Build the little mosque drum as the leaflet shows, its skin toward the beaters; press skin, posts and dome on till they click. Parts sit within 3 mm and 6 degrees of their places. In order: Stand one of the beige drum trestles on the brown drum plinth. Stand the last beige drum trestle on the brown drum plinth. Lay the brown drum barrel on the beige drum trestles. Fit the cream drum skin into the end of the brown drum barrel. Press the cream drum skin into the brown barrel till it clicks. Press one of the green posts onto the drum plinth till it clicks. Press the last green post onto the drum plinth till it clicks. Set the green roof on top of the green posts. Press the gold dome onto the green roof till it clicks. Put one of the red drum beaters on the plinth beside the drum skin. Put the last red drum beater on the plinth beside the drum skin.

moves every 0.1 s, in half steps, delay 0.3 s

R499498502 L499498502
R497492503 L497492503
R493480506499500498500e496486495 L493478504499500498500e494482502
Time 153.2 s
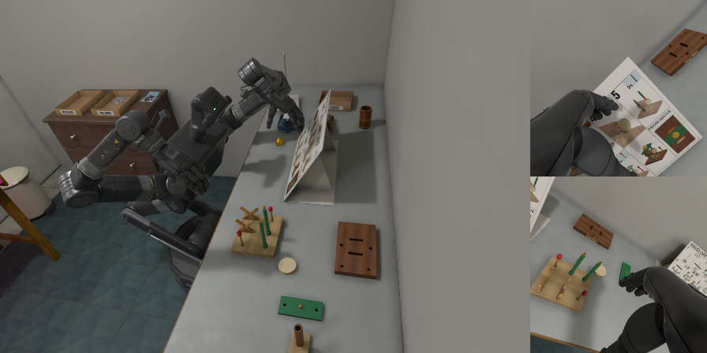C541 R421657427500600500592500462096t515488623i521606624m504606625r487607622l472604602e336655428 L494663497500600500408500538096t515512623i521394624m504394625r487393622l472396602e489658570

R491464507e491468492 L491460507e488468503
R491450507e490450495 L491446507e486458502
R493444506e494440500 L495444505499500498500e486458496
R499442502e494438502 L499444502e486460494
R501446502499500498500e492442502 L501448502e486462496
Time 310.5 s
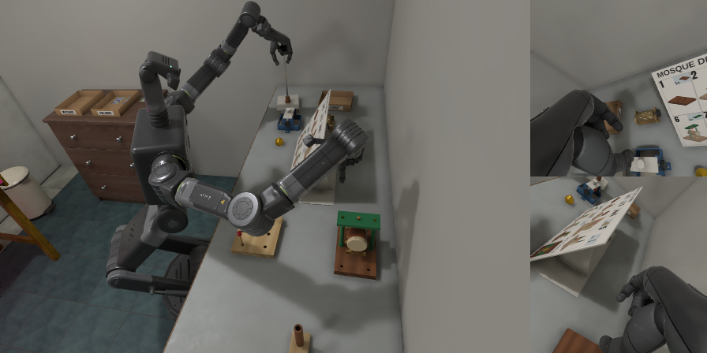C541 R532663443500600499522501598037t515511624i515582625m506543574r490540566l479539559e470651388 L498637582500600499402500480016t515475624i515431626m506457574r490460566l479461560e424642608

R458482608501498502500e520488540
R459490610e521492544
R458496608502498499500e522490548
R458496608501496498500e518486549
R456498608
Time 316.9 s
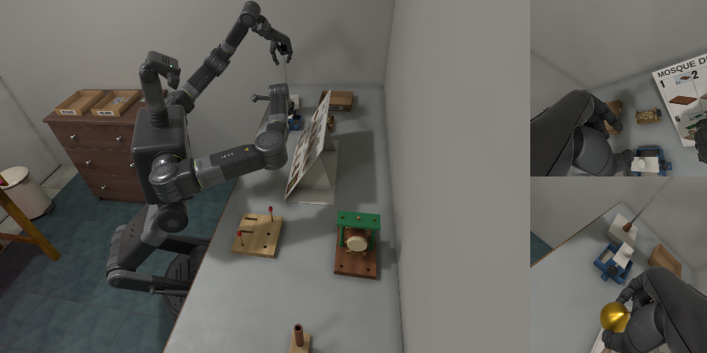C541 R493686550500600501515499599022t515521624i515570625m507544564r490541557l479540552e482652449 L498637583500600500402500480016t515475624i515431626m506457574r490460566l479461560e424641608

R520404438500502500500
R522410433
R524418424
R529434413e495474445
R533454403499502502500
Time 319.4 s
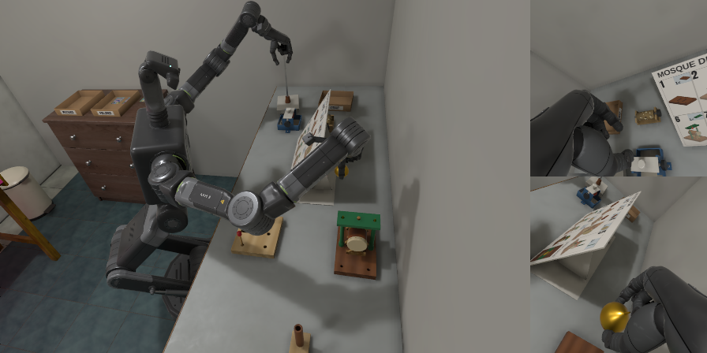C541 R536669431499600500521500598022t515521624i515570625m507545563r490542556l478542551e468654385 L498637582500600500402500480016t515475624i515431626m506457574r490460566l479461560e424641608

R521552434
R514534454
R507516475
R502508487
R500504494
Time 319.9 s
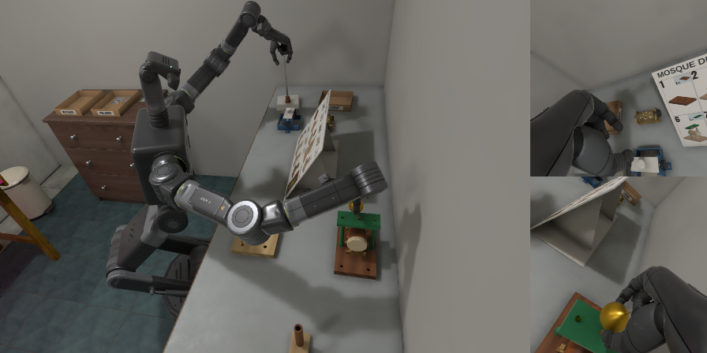C541 R543684413499600501523499597022t515521624i515570625m507545563r490542556l478542551e468657383 L498637582500600500402500480016t515475624i515431626m506457574r490460566l479461560e424641608

R499502498t500522494r500501500
hold
R498498501500502500500
R498496501
hold
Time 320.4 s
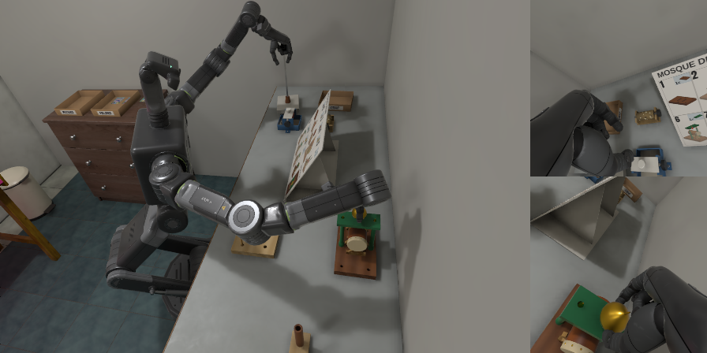C541 R543685410499600500523500597022t514521624i515570625m507545563r490543556l478542551e468658384 L498637582500600500402500480016t515475624i515431626m506457574r490460566l479461560e424641608

hold
Rt503522494
hold
R497496503
hold
R497498503
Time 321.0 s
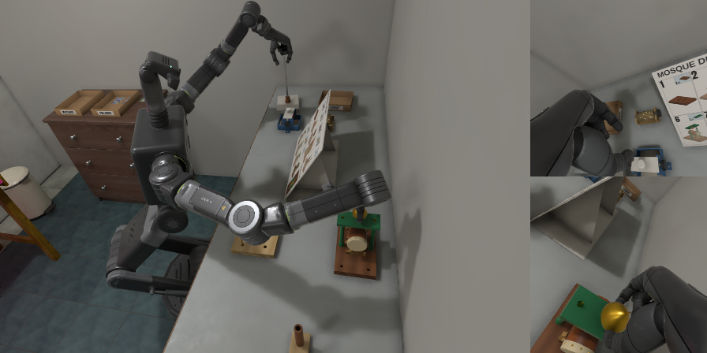C541 R543685410499600500523500597022t514521624i515570625m507545563r490543556l478542551e468658384 L498637582500600500402500480016t515475624i515431626m506457574r490460566l479461560e424641608

hold
hold
hold
R496498501496500501500
R496500501494500502500
R497502503492500502500
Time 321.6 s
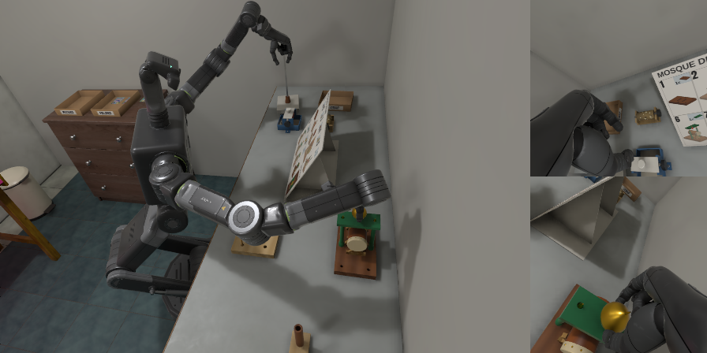C541 R543685411499600500523500597022t515521624i515570625m507545563r490543556l478542551e468658384 L498637582500600500402500480016t515475624i515431626m506457574r490460566l479461560e424641608

R496504501492500502500
R496510501
R496514501
R498516501
R498512501
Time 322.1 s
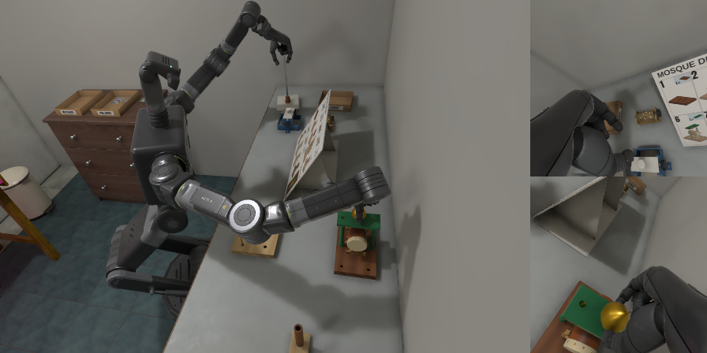C541 R543687411498600495523505597022t515521624i515570625m507545563r490543556l478542551e468658384 L498637582500600500402500480016t515475624i515431626m506457574r490460566l479461560e424641608

hold
hold
R496496499
R496492499
R498488499
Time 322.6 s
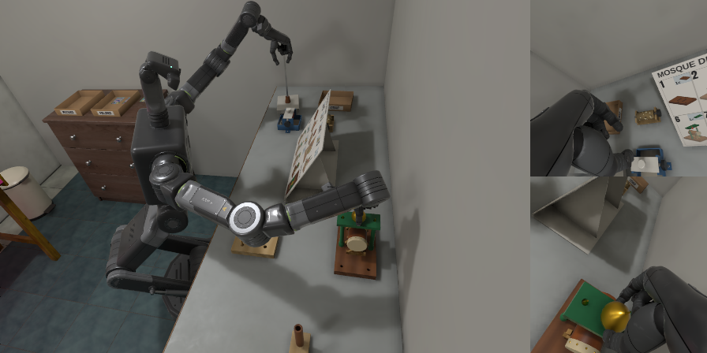C541 R543690411498600495523505597021t514521624i515570625m507545563r490543556l478542551e468659384 L498637582500600500402500480016t515475624i515431626m506457574r490460566l479461560e424641608

R498488501
hold
hold
hold
R498490501
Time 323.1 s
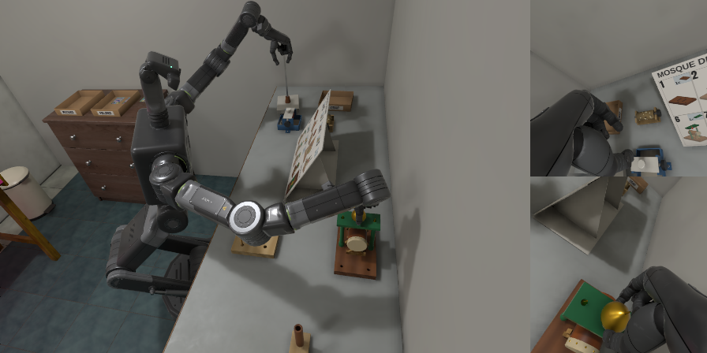C541 R543688411498600495523505597021t514521624i515570625m507545563r490543556l478542551e468659384 L498637582500600500402500480016t515475624i515431626m506457574r490460566l479461560e424641608

R496486501
R496486501
hold
hold
hold
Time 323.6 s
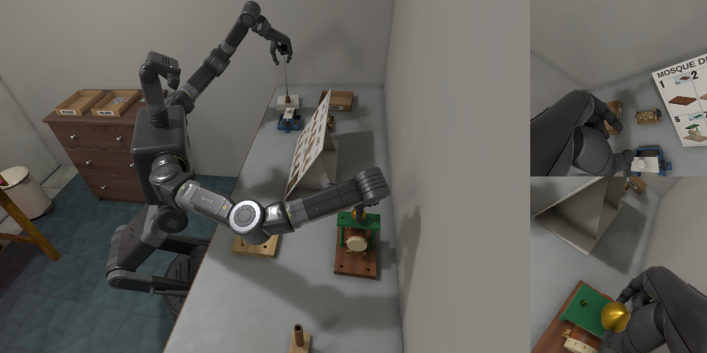C541 R543686411498600495523505597021t515521624i515570625m507545563r490543556l478542551e468658384 L498637582500600500402500480016t515475624i515431626m506457574r490460566l479461560e424641608

R498502501498500499500
R498506501
R498508501498500499500
R498508501
R499508502
R496508501
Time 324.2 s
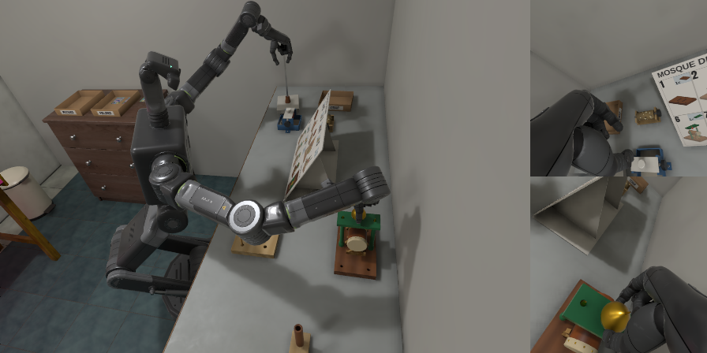C541 R543688411498600494523506597021t515521624i515570625m507545563r490543556l478542551e468659384 L498637582500600500402500480016t515475624i515431626m506457574r490460566l479461560e424641608

R496510501
R498508501
hold
hold
hold
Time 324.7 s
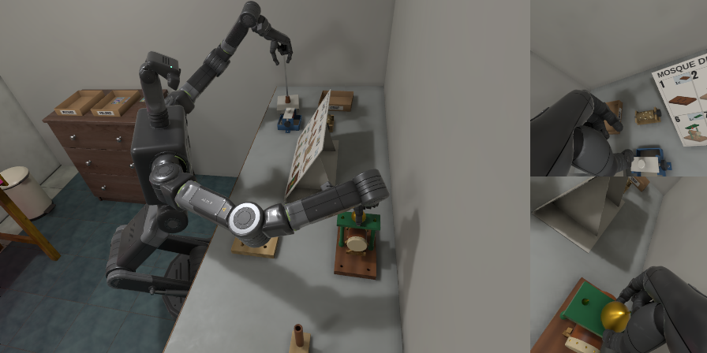C541 R543690411499600494523506597021t514521624i515570625m507545563r490543556l478542551e468660383 L498637582500600500402500480016t515475624i515431626m506457574r490460566l479461560e424641608

R498508499
R498510499
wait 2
R498504499
R498500499
R498498499
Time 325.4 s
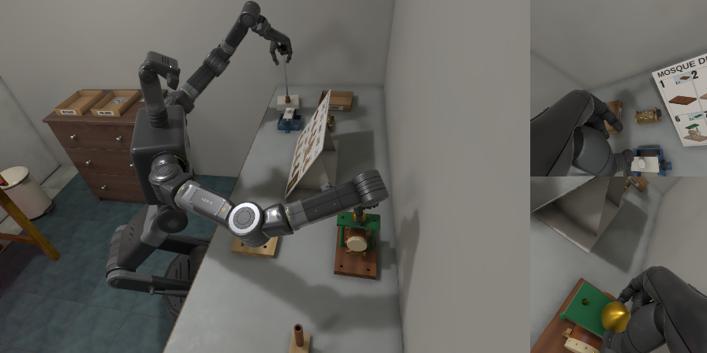C541 R543690411499600494523506597021t514521624i515570625m507545563r490543556l478542551e468660384 L497637582500600500402500480016t515475624i515431626m506457574r490460566l479461560e424641608

R496494499
R496494499
R496492501
hold
hold
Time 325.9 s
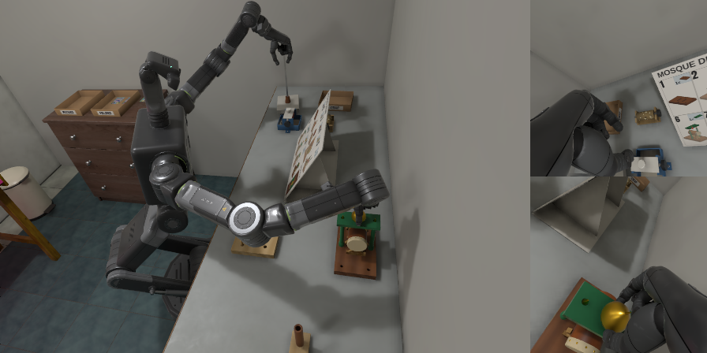C541 R543690411498600494523507597021t514521624i515570625m507545563r490543556l478542551e468660384 L498637582500600500402500480016t515475624i515431626m506457574r490460566l479461560e424641608

hold
R498496501
R498494501
R498492501
hold
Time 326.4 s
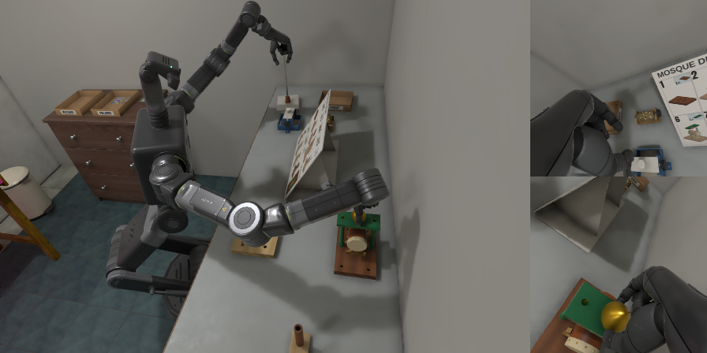C541 R543689411498600494523507597021t514521624i515570625m507545563r490543556l478542551e468659384 L498637582500600500402500480016t515475624i515431626m506457574r490460566l479461560e424641608

R496494501
hold
R498496501
hold
hold
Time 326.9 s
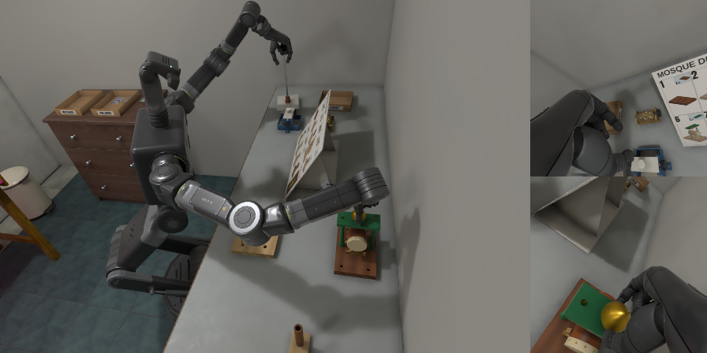C541 R543688411498600494523507597021t514521624i515570625m507545563r490543556l478542551e468659384 L498637582500600500402500480016t515475624i515431626m506457574r490460566l479461560e424641608

R498500501
R496504501
R496504501
R498502501t502516497i502484496
R498500501t501505499i501495499
Rt500499500i500501500
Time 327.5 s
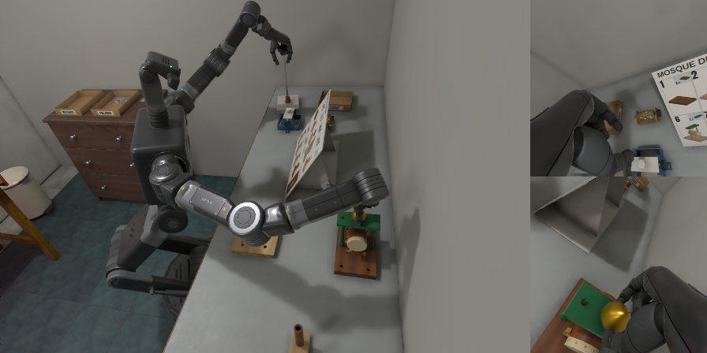C541 R543689411499600494523507597021t514521624i515570625m507545563r490543556l478542551e468659384 L498637582500600500402500480016t515475624i515431626m506457574r490460566l479461560e424641608

Rt500499500i500501500
Rt500499500i500501500
Rt500498500i500502500
Rt500495500i500506500m500500502r500499501l500499501
Rt500495500i500507500m500499506r500500503l501498503
